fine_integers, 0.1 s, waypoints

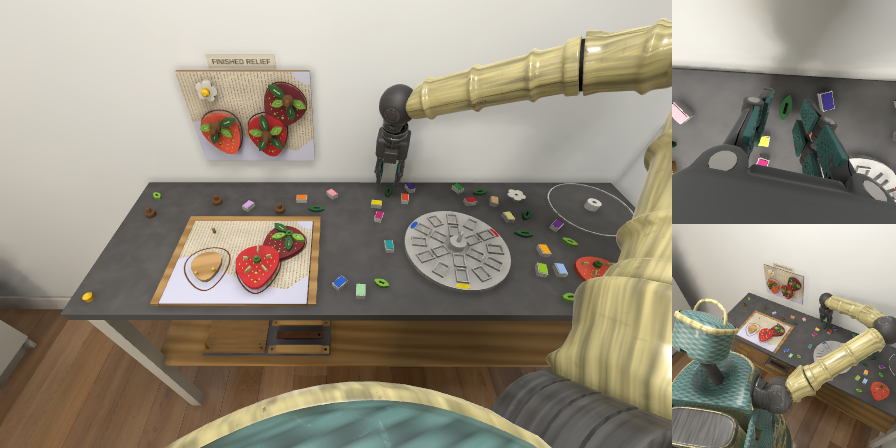R 738 -441 69, 16 -11 -98, -58 -81 0, 37. Base. Head -22 46. Camera 125 -31 611, 64 -26 -72, -37 -93 0
73759,-44075,6910,29216,-9332,2866,3716,0,0,0,-3827,8022

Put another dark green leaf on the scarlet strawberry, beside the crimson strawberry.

74172,-45060,6343,29088,-9395,2988,3716,0,0,-1,-3656,8022
